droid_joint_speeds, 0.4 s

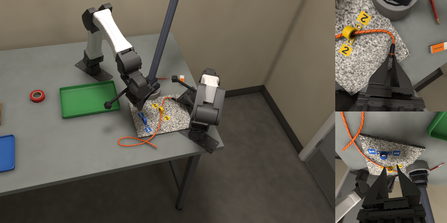R joints 70 16 92 68 67 -94, 160 55 945, -34 20 -92, -27 -96 -11, 28. L joints 155 -36 159 48 114 -110, -35 138 879, 3 -43 -90, -99 -12 2, 11. Camera 819 570 1976, -55 -31 -78, -58 81 9

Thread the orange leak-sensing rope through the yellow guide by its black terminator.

[0.00, 0.00, 0.00, 0.00, 0.00, 0.00, 0.63, -0.01, -0.05, 0.02, 0.00, 0.00, -0.05, 0.61]
